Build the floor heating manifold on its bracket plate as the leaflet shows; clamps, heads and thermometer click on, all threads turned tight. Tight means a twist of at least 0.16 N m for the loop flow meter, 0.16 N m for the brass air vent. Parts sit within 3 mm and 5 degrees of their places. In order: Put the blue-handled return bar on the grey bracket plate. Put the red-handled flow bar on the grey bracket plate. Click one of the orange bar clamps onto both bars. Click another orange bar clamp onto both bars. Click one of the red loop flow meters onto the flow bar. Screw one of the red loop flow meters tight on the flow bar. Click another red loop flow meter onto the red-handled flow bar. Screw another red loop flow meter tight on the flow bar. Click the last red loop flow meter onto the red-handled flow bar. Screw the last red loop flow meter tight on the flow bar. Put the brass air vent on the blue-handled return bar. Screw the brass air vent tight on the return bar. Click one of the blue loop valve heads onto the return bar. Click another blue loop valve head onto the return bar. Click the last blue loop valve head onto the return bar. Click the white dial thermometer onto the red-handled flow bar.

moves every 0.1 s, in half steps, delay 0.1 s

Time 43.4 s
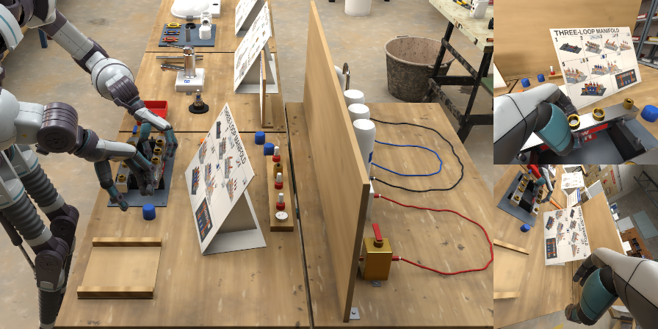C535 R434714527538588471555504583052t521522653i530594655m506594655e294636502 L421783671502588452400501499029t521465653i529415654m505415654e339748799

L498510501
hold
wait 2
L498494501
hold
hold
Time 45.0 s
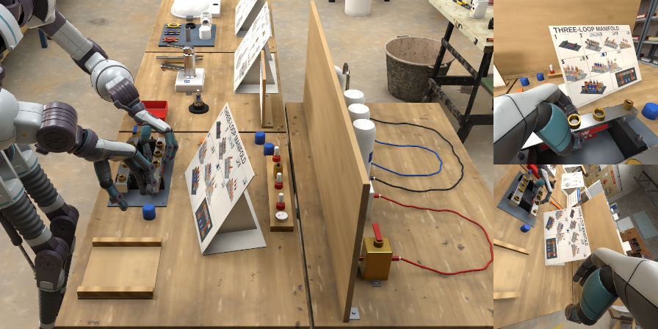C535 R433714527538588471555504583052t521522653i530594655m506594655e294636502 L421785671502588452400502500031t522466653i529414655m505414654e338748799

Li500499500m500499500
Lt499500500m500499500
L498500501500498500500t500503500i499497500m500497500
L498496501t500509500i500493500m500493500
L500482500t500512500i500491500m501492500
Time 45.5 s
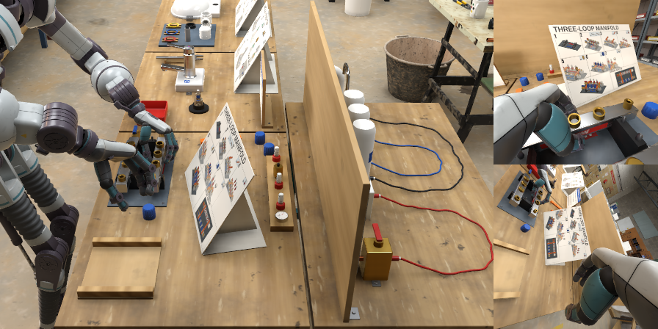C535 R433714527538588471555504583052t521522653i530594655m506594655e294636502 L421786672502588452400502499037t521469653i529411655m505411655e338748799

L503464501t500508500i501495500m501495500
L504448502502500499500t500503500i501499500m500499500
L508442505504502495500i500502500m500502500
L522442517515506483500i500503500e533478512
L535448530526512470500e534468521
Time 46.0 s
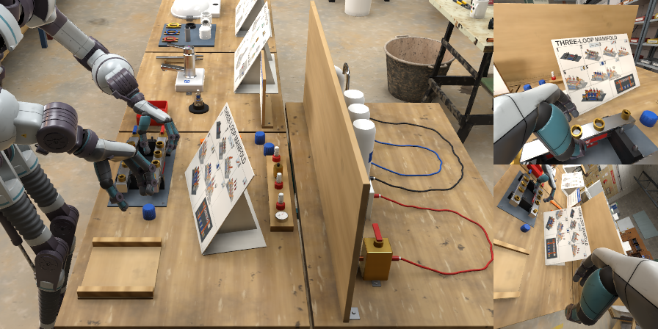C535 R433714527538588471555504583052t521522653i530594655m506594655e294636502 L422775673504589454400505500052t521478653i530405655m506406655e341747800

L544458536532516461500e528466525
L548474539533520458500
L553482543534526460500
L556486548534532464500
L564490554532538473500
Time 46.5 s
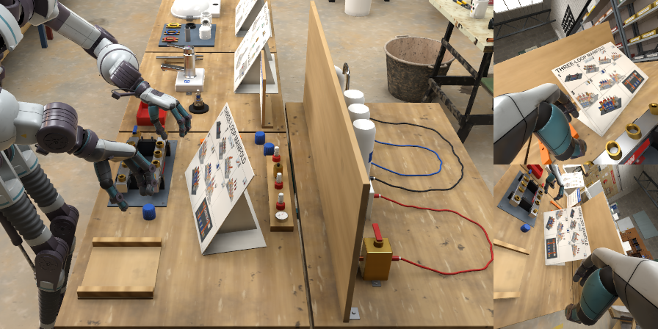C535 R433714527538588471555504583052t521522653i530594655m506594655e294636502 L436766684531593479410535525051t521478653i530407655m506407655e347737807

L568496559531544481500
L571498562529548486500
L570502563530550491500e535402544
L565504559526546496500e532420529
L558506556521542503500e535432518
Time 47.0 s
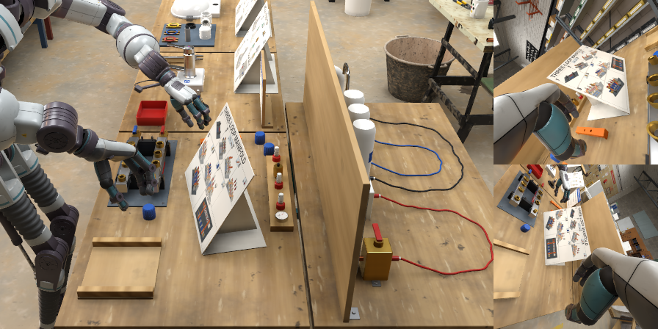C535 R433714527538588471555504583052t521522653i530594655m506594655e294636502 L454766700539592492436534569051t521478653i530407655m506407655e356714820

L552510550517538508500e542434511
L547510541514532515500e554430504
L543512539511526521500e558436495
L542516537510526524500e552464484
L539526537511526529500e549498469
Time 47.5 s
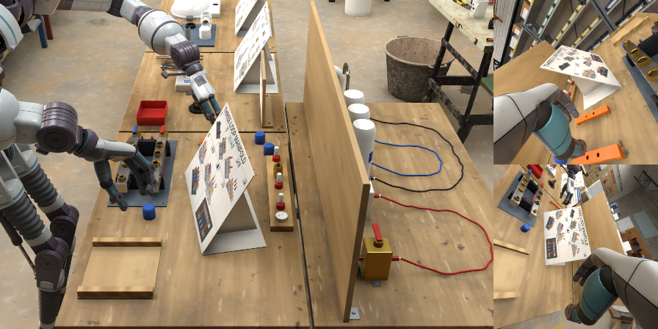C535 R433714527538588471555504583052t521522653i530594655m506594655e294636502 L467770713527596495458517589051t521478653i530407655m506407655e367697822

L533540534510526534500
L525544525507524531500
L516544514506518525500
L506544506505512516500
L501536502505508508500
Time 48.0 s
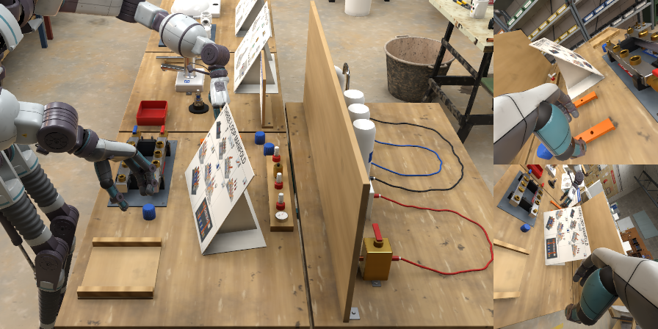C535 R434714527538588471555504583052t521522653i530594655m506594655e294636502 L472781720503600498476502597051t521478653i530407655m506407655e380700813

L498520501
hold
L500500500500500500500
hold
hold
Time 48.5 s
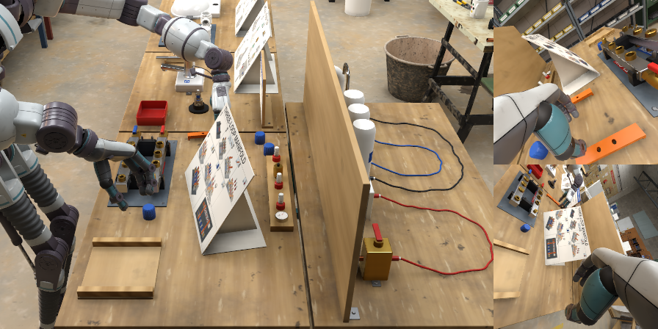C535 R433714527538588471555504583052t521522653i530594655m506594655e294636502 L472784720500600500478500598051t521478653i530407655m506407655e382702810

L488492496t500499500i500503500m500502500
L475484494500502500500t500495500i500506500m500505500
L463486509500504500500m500505500
L456494528500504500500t500496500m500504500e468484532
L458502538500504500500i500503500m500501500
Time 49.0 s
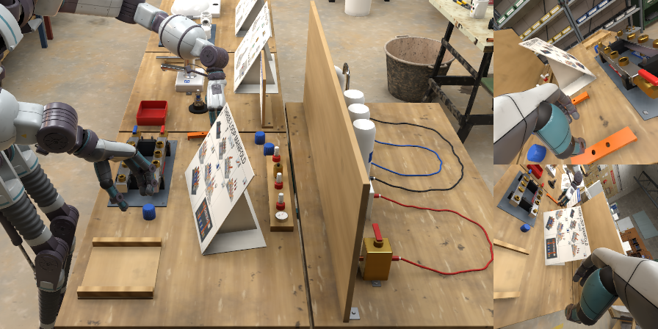C535 R433714527538588471555503583052t521522653i530594655m506594655e294636502 L466782721500600500480500598041t522474653i530412655m506411655e379701813

L468504539500504500500t500491498i500506498m500503499
L476510534t500498500i500499500m500501500
L483514525
L492512514
L498504504i500499500
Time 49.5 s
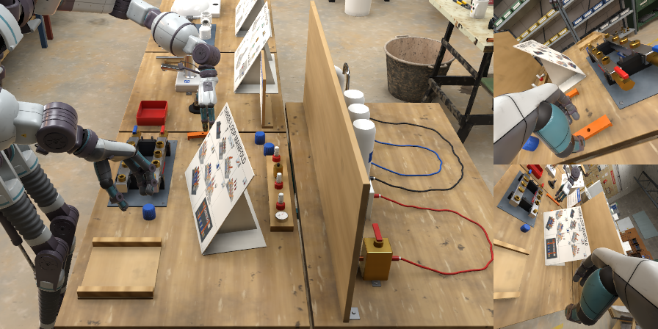C535 R433714527538588471555503583052t521522653i530594655m506594655e294636502 L459784730500600500482500598037t522470653i530413655m506413654e371698819

hold
hold
L500508500
L501516502
L501522502
L503524501
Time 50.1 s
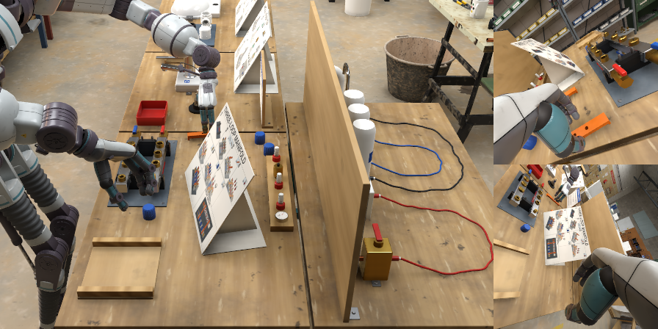C535 R433714527538588471555504583052t521522653i530594655m506594655e294636502 L459786730500600500482500598038t521471653i530413655m506413654e371699819

L500526500
L500526500
L500522500
L500518500
L500510500e503498498
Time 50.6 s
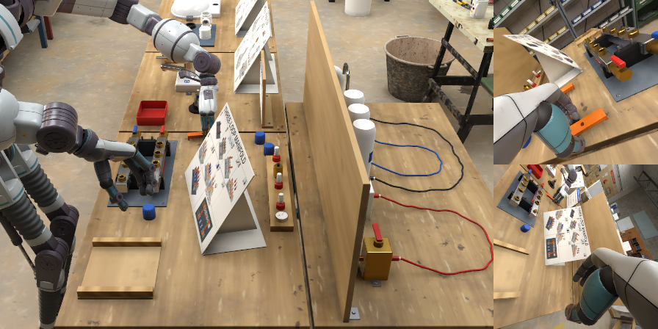C535 R433714527538588471555504583052t521522653i530594655m506594655e294636502 L459793730500600500482500598038t521471653i530413655m506413655e371703818

L500504500
hold
hold
hold
hold
Lt500496500i500504500m500504500
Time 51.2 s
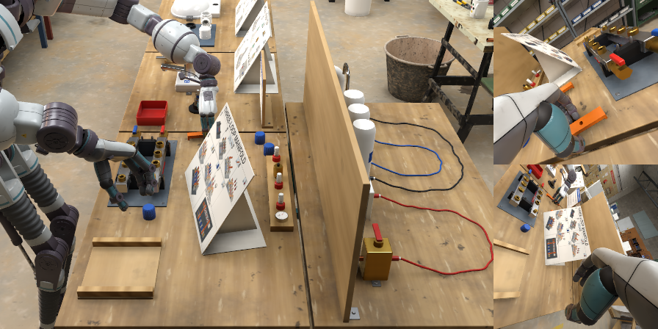C535 R433714527538588471555504583052t521522653i530594655m506594655e294636502 L459794730500600500482500598038t521471653i530413655m506413655e371702817

Lt500495500i500505500m500505500
Lt500495500i500505500m500505500
Lt500496500i500505500m500505500
Lt500496500i500505500m500505500
Lt500496500i500505500m500505500
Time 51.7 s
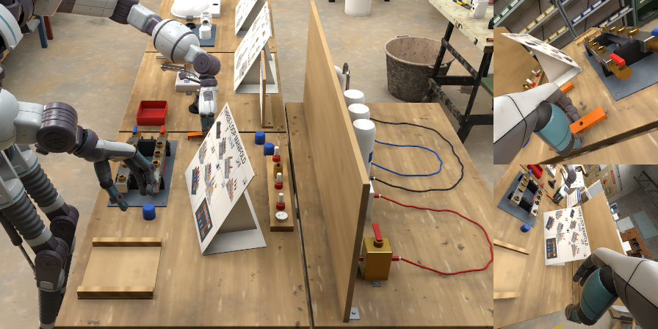C535 R433714527538588471555504583052t521522653i530594655m506594655e294636502 L459794730500600500482500598025t522465653i530419655m506420655e371702817

Lt500496500i500505500m500505500
Lt500497499i500503499m500501499
Lt501488496i500507497m500503498
Lt502480494i500512496m500506497
Lt502478493i500513496m500507497
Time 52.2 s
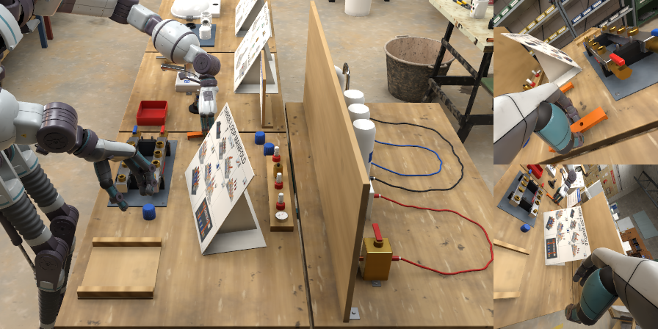C535 R433714527538588471555504583052t521522653i530594655m506594655e294636502 L459794730500600500482500598019t522463653i530423654m506423654e371702817

hold
Li499514495m501508497
hold
hold
L500480500
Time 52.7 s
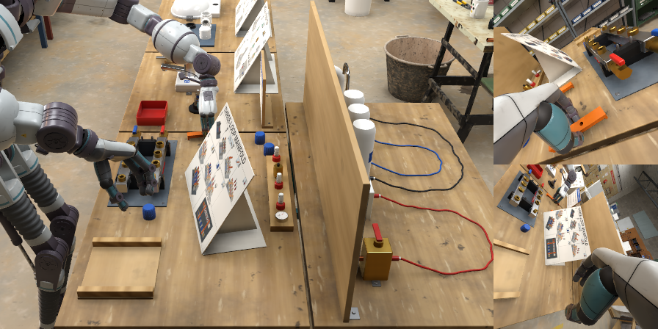C535 R433714527538588471555504583052t521522653i530594655m506594655e294636502 L459794730500600500482500598018t522462653i529423654m506423654e371702817

L499460498499502498500
L497446499499502491500
L491440496502502485500
L480424491502502473500
L469414484501504464500e449454546
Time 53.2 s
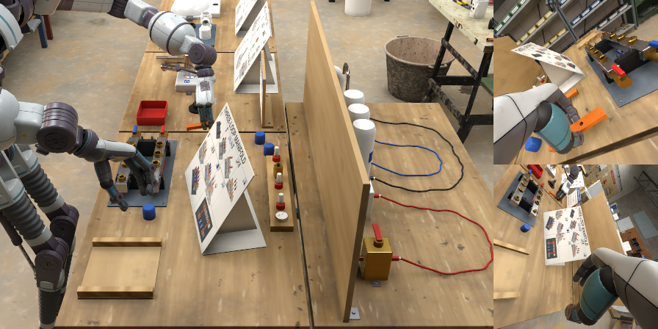C535 R433714527538588471555504583052t521522653i530594655m506594655e294636502 L458781729509600501483501599018t522462653i529423654m506423654e369698821

L454416475499506465500e447454543
L440420464499506472500
L429434455498508485500
L419458447498508497500
L416480441497508502500
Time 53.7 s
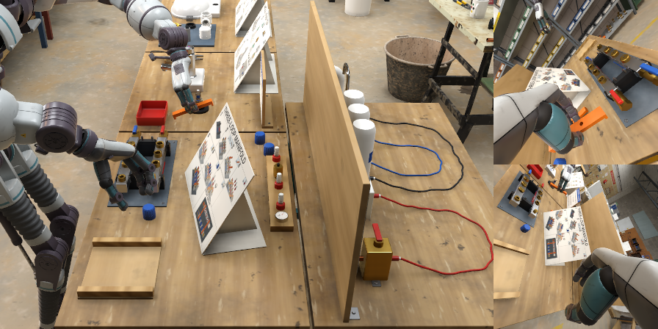C535 R433714527538588471555503583052t521522653i530594655m506594655e294636502 L444761720533595499489504599018t522462653i529423654m506423654e356688831

L414494441497508507500
L414508441498508515500
L416518441501506525500e528516485
L424526446504506533500
L436530455503504536500
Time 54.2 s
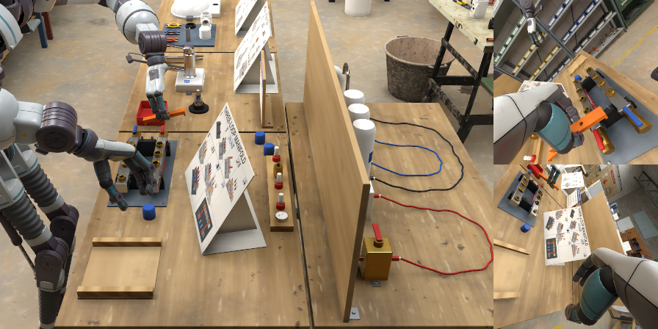C535 R433714527538588471555504583052t521522653i530594655m506594655e294636502 L421762704520598498495504600018t522462653i529423654m506423654e356690830

L451530462504504528500
L461530472503502520500
L471528480503502512500
L479526489
L490516495499500503500
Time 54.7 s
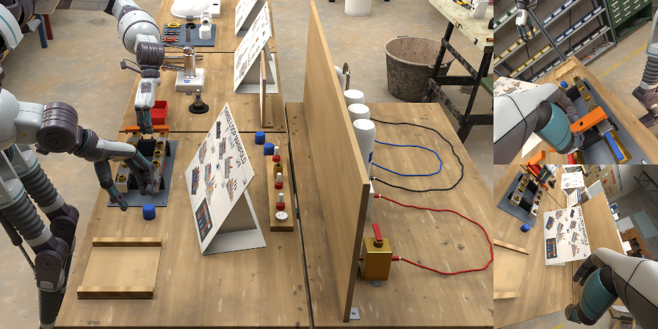C535 R433714527538588471555504583052t521522653i530594655m506594655e294636502 L409770696501600500497500600018t522462653i529423654m506423654e364697824

hold
hold
hold
L502504499500502500500
L503508498500504500500
L503514498499504498500
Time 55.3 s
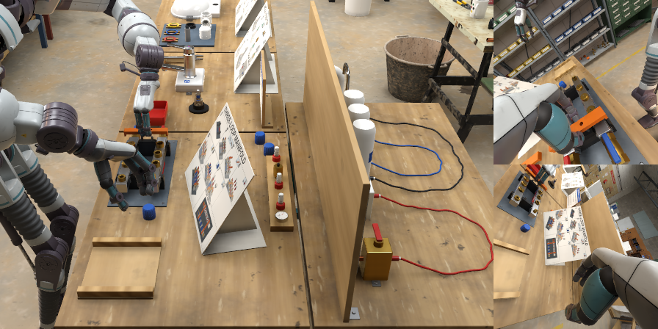C535 R433714527538588471555504583052t521522653i530594655m506594655e294636502 L408771696500600500497500600018t522462653i529423654m506423654e364698824

L502516499
L500518500
L500518500
L500516500
L502514499
